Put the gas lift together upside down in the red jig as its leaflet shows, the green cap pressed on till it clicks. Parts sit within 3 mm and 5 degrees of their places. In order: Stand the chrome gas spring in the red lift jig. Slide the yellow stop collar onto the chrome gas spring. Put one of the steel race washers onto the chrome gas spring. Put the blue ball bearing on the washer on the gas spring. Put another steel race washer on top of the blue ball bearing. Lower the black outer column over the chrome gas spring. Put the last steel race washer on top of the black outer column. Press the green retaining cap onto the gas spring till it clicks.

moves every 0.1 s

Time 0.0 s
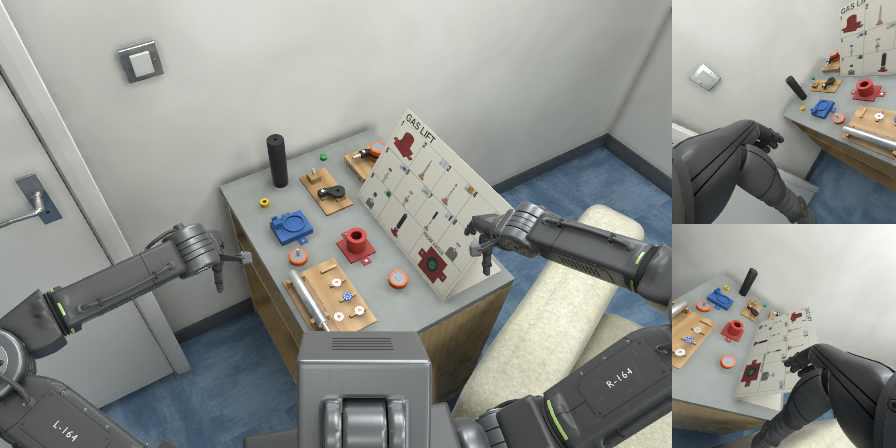C550 R567705406500600500483500598081t513490603i518589604m503590605r489590602l476588586e609632325 L441701394500600500517500401081t513510603i518411604m503410605r489410602l476412586e390652319

R500499499 L500499499
B501503497
B503509488
L499500499 B507518476
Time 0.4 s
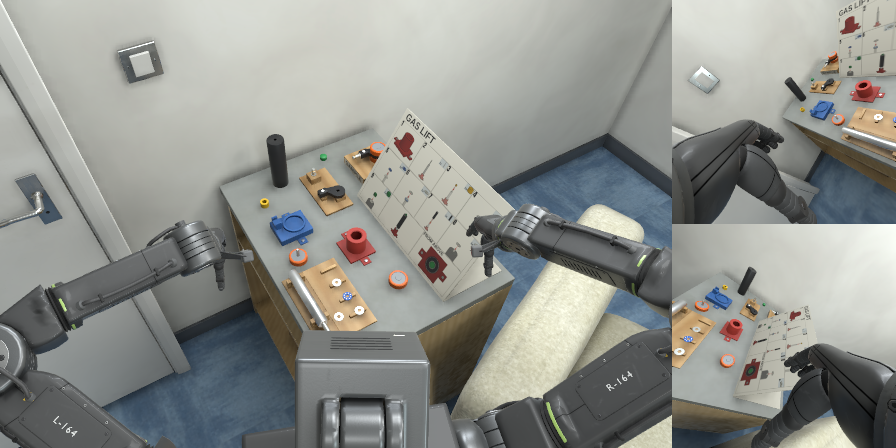C550 R568705405500600500485500599081t513490603i518589604m503590605r489590602l476588586e608632324 L442701396500600500515500401081t513510603i518411604m503410605r489410602l476412586e389652320

B511528464
B515537453
B518544443
B521550435
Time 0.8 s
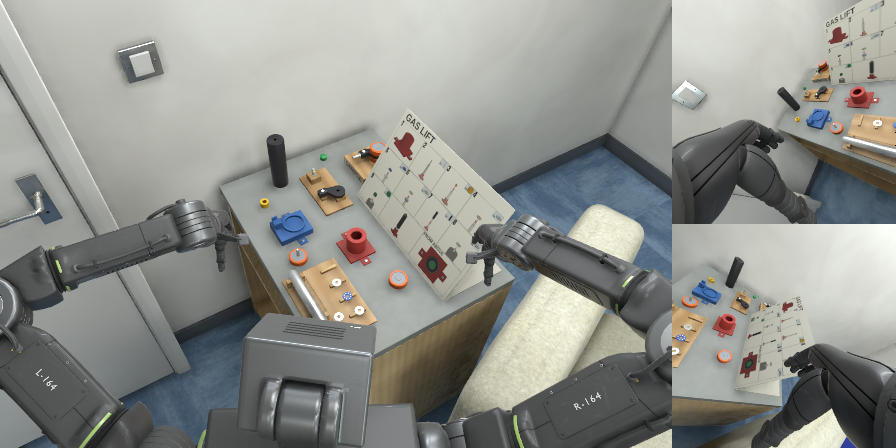C550 R568704400500600500499500600081t513490603i518589604m503590605r489590602l476588586e598632314 L442701408500600500501500400081t513510603i518411604m503410605r489410602l476412586e381652338

B523555428
B525559422
B527561419
B528562418
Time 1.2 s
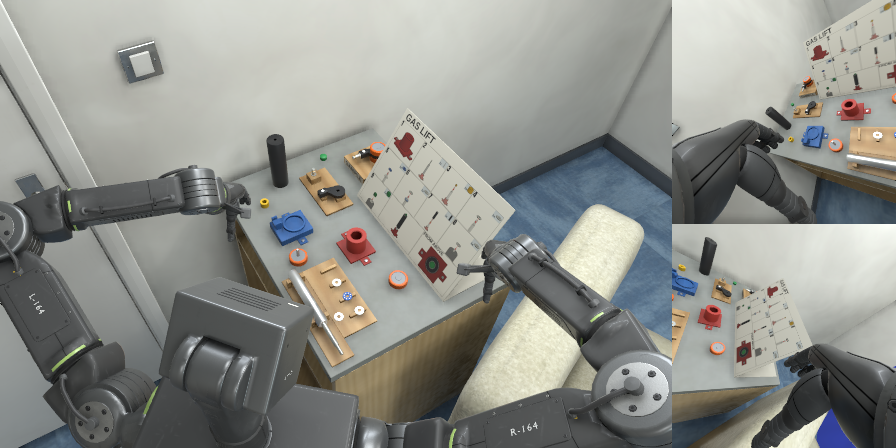C550 R568704390500600500521500598081t513490603i518589604m503590605r489590602l476588586e579632300 L448701426500600500478500402081t513510603i518411604m503410605r489410602l476412586e372652372

B527562419
B526560421
B524556426
B522551432
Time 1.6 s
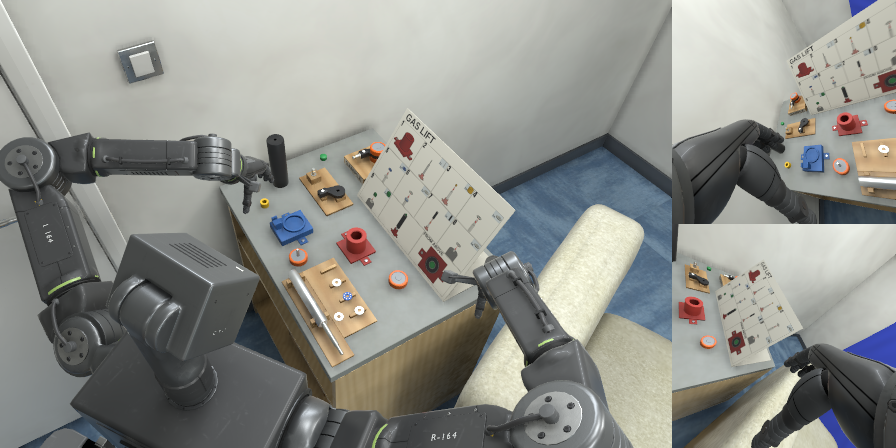C550 R566704382500600500540500592081t513490603i518589604m503590605r489590602l476588586e557632291 L455701442500600500460500409081t513510603i518411604m503410605r489410602l476412586e371652407

B519545441
B515538450
B511530461
B508521473
